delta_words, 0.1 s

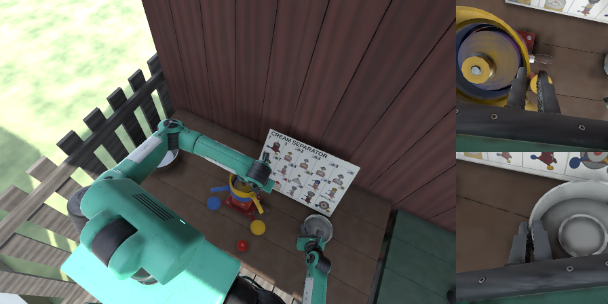R 328 1191 327, 0 58 82, 100 1 0, 6. L 114 984 441, 11 97 20, 87 0 -50, 14. Base. Camera 1227, -2 85 53, 100 2 0

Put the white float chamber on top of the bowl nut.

R left 3 up 26 ccw 1 close 6 L up 19 near 1 open 6 B500500500
